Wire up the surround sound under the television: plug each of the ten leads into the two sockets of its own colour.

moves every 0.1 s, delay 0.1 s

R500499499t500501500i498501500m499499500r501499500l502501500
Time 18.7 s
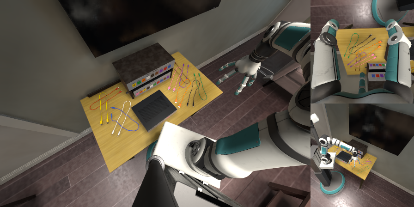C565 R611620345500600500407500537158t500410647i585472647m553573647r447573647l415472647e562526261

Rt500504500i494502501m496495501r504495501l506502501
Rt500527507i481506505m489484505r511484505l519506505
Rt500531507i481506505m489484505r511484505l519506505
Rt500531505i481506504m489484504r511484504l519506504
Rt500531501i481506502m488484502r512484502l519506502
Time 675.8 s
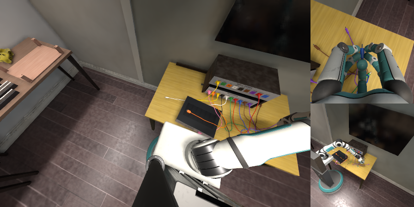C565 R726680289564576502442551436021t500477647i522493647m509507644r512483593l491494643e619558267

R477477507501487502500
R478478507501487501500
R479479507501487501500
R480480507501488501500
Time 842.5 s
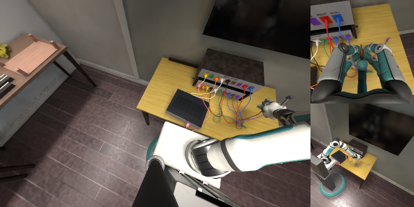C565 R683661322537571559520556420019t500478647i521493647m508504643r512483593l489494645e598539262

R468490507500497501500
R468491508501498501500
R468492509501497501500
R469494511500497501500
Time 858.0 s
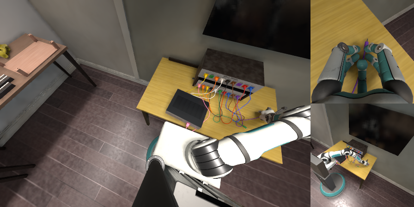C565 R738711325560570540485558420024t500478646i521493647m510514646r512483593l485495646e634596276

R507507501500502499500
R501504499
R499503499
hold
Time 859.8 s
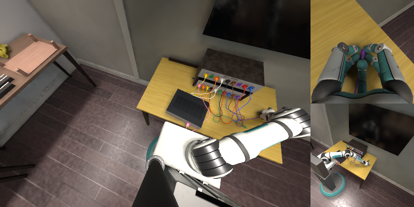C565 R742715326561569538484559421023t500478646i521493647m511511645r512483593l486493645e635601276

Rm488489490l514508490
Rm487490490l513510490
Rm488494491l509509491
hold
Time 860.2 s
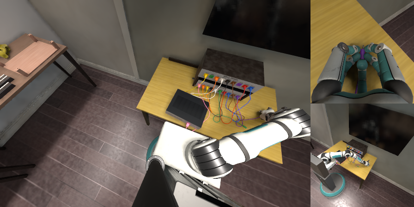C565 R742716326561569538484558420020t500478646i521493647m508507643r512483593l490494643e635601276

hold
R499499499m490494493
hold
hold
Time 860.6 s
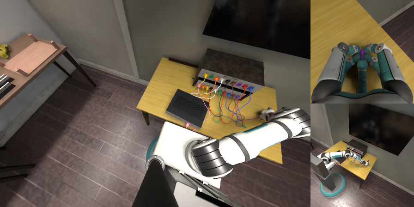C565 R742716326561569538484558420020t500478646i521493647m507508643r512483593l489495643e635601276

hold
R499488499
R498476499
R496466498500499500500
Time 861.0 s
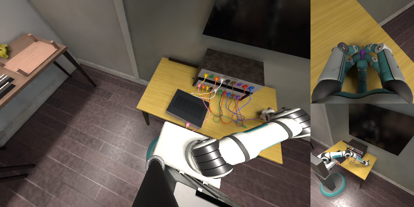C565 R742713326561569538484558420020t500478646i521493647m507509643r512483593l489496643e634597276

R491466494499497501500
R484468488498495502500
R477473484498494502500
R472475482499493502500
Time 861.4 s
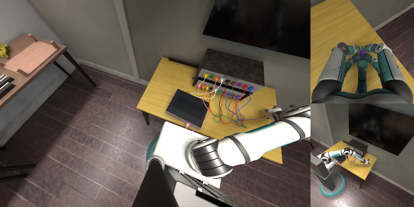C565 R738699322558571540487557419020t500478646i521493647m507509643r512483593l489497643e631582272

R469477480499493503500
R468478482499493503500
R468479486499493502500
R468478490500494501500
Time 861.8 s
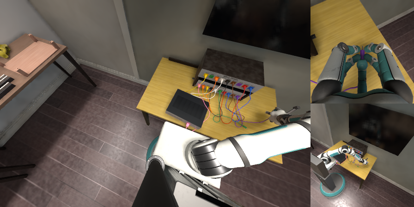C565 R725689315551573544493555417020t500478646i521493647m507509643r512483593l489497643e625567267

R469477494500495501500
R470477498500495501500
R471477500500496501500
R471477501500496500500
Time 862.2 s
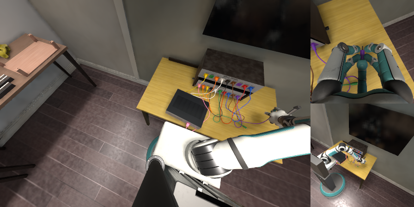C565 R712680313547574548499555416020t500478646i521493647m507509643r512483593l489497643e617555264

R472477501501496500500
R473478501501496500500
R473478501501496500500
R473479502501496499500
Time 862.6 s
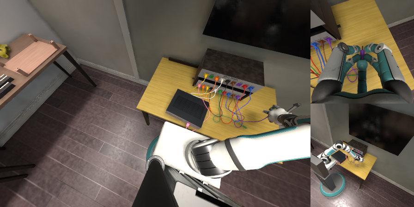C565 R700670313545573551504556417020t500478646i521493647m507509643r512483593l489497643e608545262

R473479503500497499500
R472480505500497499500
R472482507501496500500
R473485511501495500500
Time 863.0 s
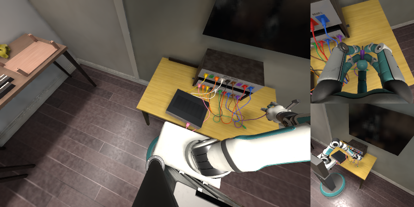C565 R688661316543572554509556418020t500478646i521493647m507509643r512483593l489497643e597538261

R473487514501495499500
R474491519501495499500
R476494522501494500500
R478498524501494500500
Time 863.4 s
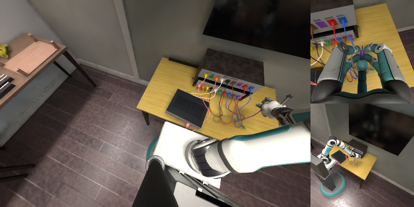C565 R677657323540571558516557419020t500478646i521493647m507509643r512483593l488497643e591534262

R481500525501494500500
R482503527501494500500
R483504528501494500500
R483505528501494500500
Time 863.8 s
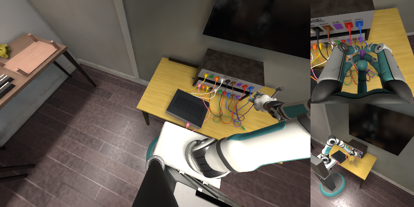C565 R669658335534570562523558422020t500478646i521493647m507509643r512483593l488497643e590535266

R485506527501495500500
R486507527501495500500
R487508528501495499500
R490511527500495499500
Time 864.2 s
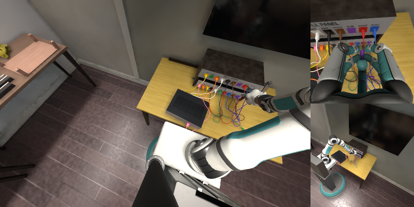C565 R662661347530570565529559424020t500478646i521493647m507509643r512483593l488497643e591538272

R494514526500496499500
R499514521
R501512514501499500500
R501506506
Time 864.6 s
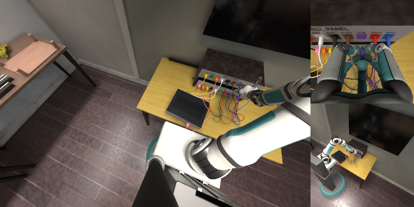C565 R660667358527570566533558426020t500478646i521493647m507509643r512483593l488497643e595542279

R500501501
hold
hold
R500499499
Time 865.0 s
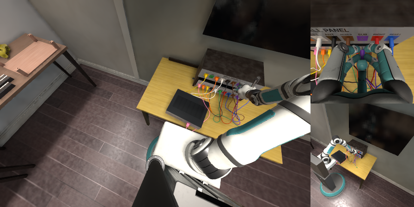C565 R661668359527569567533559426020t500478646i521493647m507509643r512483593l488497643e596543279

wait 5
R500500499
hold
hold
hold
R502500503499500500500
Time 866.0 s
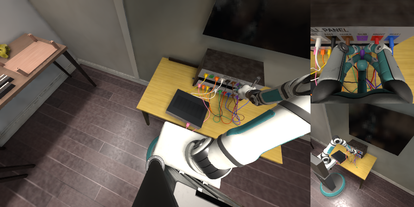C565 R661668359527569567533559426020t500478646i521493647m507509643r512483593l488497643e596543279

R504501508
R504501510498500501500
R504501510
R503500507
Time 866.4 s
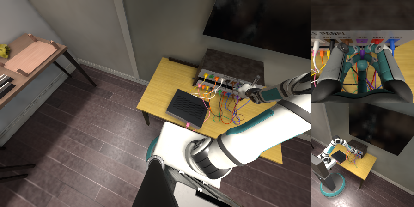C565 R662669362526571565533557425020t500478646i521493647m507509643r512483593l488497643e597545282

R501500505
R501498504
R502498504
hold
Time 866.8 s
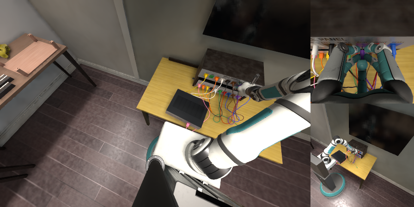C565 R663669365526571565533557425020t500478646i521493647m507509643r512483593l488497643e597546283

R500499500
hold
hold
hold
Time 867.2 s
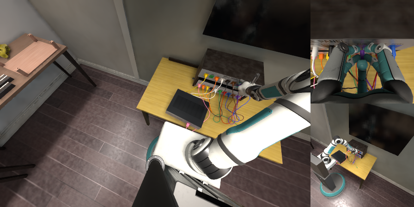C565 R664669365526571565533557425020t500478646i521493647m507509643r512483593l488498643e597546283

hold
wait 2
R501499503
R502499506
R503499507
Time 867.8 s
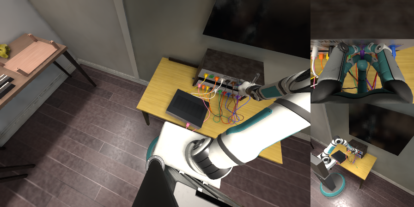C565 R664669366526571565533557425020t500478646i521493646m507510643r512483593l488499643e598546283

R503498509
R503499508t500497501i503497502
Rt500494503i506493504
R501500504t500491504i509490505
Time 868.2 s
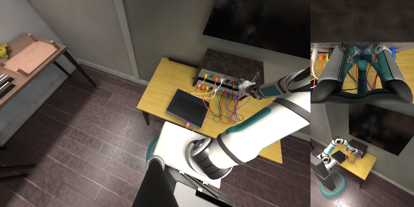C565 R665669368527571565533557425018t500482644i518496645m506510643r512483593l487499643e598547285

R501501502t500488505i511487505
Rt500486505i514485505
R500500504
hold
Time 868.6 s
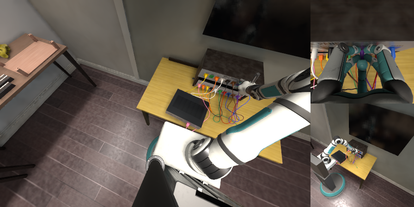C565 R664669367527571565532557425019t500479645i519494646m507509643r512483593l488498643e598547284

hold
hold
Rt500500501i504499500m505507500l492497500
Ri505498500m504507500
Rt500501501i507498501m504507500
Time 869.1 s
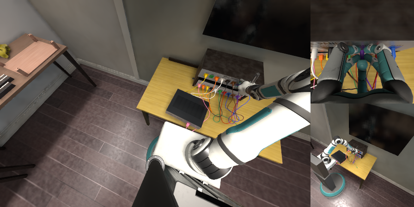C565 R664669367527571565532557425021t500481645i519496645m510512642r512483593l484496642e598547284

Rt500498501i509494502m505506500l493497500
Rt500496502i511490504m502502500l495498500
Rt500493502i513486505m502501500l494498500
hold
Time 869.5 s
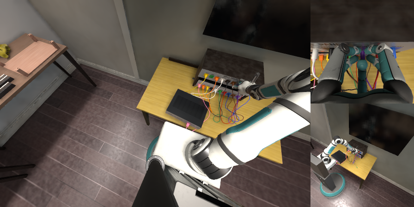C565 R664669367527571565532557425023t500481645i520495644m512514641r512483593l481495640e598547284

hold
R501499504
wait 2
R498501493501499499500
R495502483502499499500
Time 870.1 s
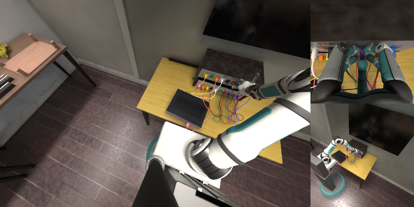C565 R664669367527571565532557425025t500479646i521493645m513514641r512483593l480494640e598546283

R496502485t500501501i498504501m499500501l502501502
Rt500502500i492509498m498500502l504502502
R499500498m496498502l508503501
Ri496503499l507502501
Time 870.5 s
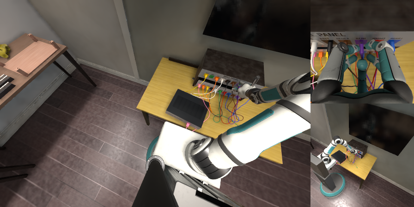C565 R663670362527570567533558426026t500477647i523492647m513514643r512483593l481494643e598545281

Rm497498502l505501501
Rm499500502l502500502
Rm500501502l499500503
hold
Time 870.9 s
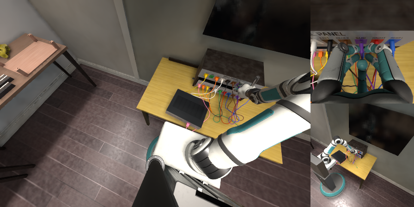C565 R663670362527570566533558426024t500478647i521493647m510513646r512483593l484495646e598546281

Rl499500502
Rm499500501
R499499499
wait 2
Rm498497500l504501500
Rm491487491l515505491
Rm491487491l516505491
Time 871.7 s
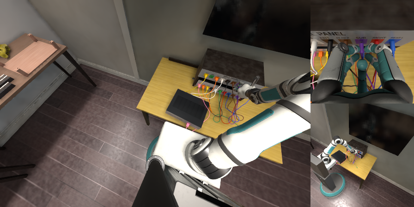C565 R663670362527570567533558426021t500478647i521493647m507510646r512483593l488496646e598545281

Rm491487490l515505490
Rm490488489l515506489
Rm489489489
hold
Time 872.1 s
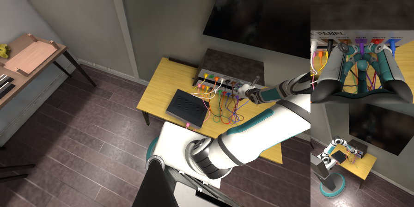C565 R663670362527570566533558426018t500478647i521493647m506505643r512483593l493496643e598545281

hold
hold
R499499502
R499498504
R501497507
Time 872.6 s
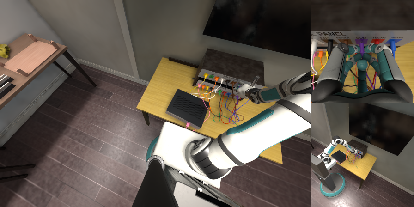C565 R662670362527570566533558426018t500478647i521493647m506506643r512483593l493496643e598546282

R503497510
R504497512
R505496514
R506495514
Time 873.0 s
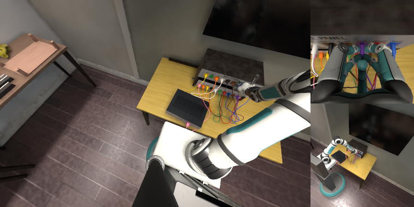C565 R664670366527570566533558425020t500478647i521493647m503509643r512483593l490500643e598546284

R505494512
R504494510
hold
R504496509
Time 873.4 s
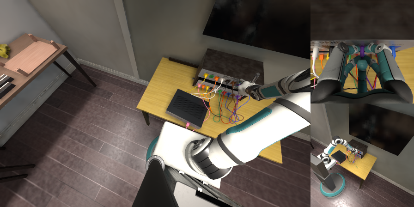C565 R664669367526571566533557425021t500478647i521493647m501513643r512483593l487503643e598546284

hold
hold
R502498503
R499499498
R498501495
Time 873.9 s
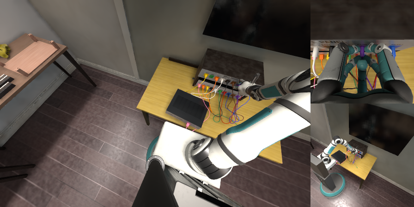C565 R663669365527570566533558425020t500478647i521493647m503510643r512483593l489501643e598546283

R498502494
R498500495l516505490
Rm489489490l514507490
Rm488490490l513508490
